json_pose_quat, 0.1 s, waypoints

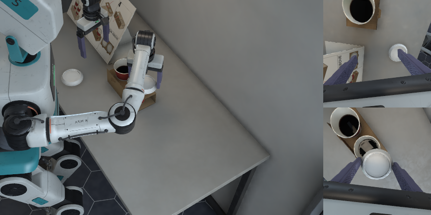R 481 76 161, 5 13 -99, 94 -35 0, 95. L 297 302 158, 0 0 -100, -76 -65 0, 121. Base. Camera 298 -1041 1428, 14 61 -78, 99 -16 5
{"right": {"position": [0.481, 0.076, 0.161], "rotation": [0.039, -0.820, -0.568, -0.054], "gripper": 0.095}, "left": {"position": [0.297, 0.302, 0.158], "rotation": [0.000, -0.909, 0.416, 0.001], "gripper": 0.121}, "base": [0.000, 0.000, 0.000]}

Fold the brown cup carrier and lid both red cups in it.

{"right": {"position": [0.476, 0.086, 0.163], "rotation": [0.044, -0.812, -0.578, -0.058], "gripper": 0.080}, "left": {"rotation": [0.000, -0.907, 0.421, -0.002]}}
